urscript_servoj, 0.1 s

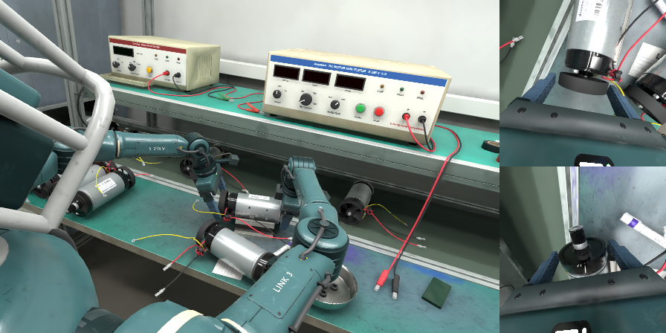R joints 90 18 -89 40 -90 65 -84, 719 -169 72, 40 18 -90, -87 -25 -43, 93. L joints 98 7 -107 47 -70 61 -38, 662 22 72, 28 -27 -92, -94 -28 -20, 97. Torso joints 262. Camera -69 -321 579, 85 30 -42, 38 -92 10
servoj([1.5697, 0.3058, -1.5565, 0.7035, -1.5728, 1.1273, -1.4711]) # right
rq_move(40) # right
servoj([1.7062, 0.1236, -1.8729, 0.8283, -1.2283, 1.0584, -0.6609]) # left
rq_move(31) # left
set_torso([0.262])

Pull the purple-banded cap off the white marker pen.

servoj([1.5722, 0.3148, -1.5627, 0.7253, -1.5788, 1.1298, -1.4524]) # right
servoj([1.7100, 0.1310, -1.8740, 0.8410, -1.2285, 1.0609, -0.6570]) # left
